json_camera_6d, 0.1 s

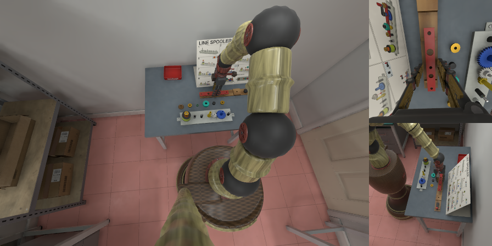R 207 -219 996, -1 36 93, 9 93 -36, 40. Camera 900, 0 -36 -93
{"arm": {"position": [0.207, -0.219, 0.996], "rotation": [0.995, -0.086, 0.040, 0.095, 0.928, -0.359], "gripper": 0.040}}

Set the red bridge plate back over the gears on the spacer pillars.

{"arm": {"position": [0.207, -0.215, 1.010], "rotation": [0.995, -0.086, 0.040, 0.095, 0.929, -0.358], "gripper": 0.040}}
